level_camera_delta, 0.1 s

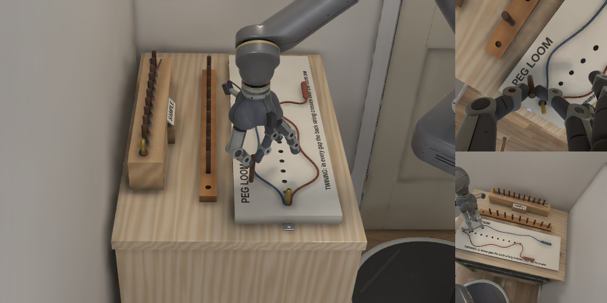R 80 941 1171, 1 100 2, 81 -2 59, 6, tips 0 -15 175, 30 98 175, 0 14 177, -30 99 174. Base. Camera 1862, 2 62 78, 100 -2 0

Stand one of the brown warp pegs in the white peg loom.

R550500494501500497494t500514494i500498501m500478490r500496501 B500500500
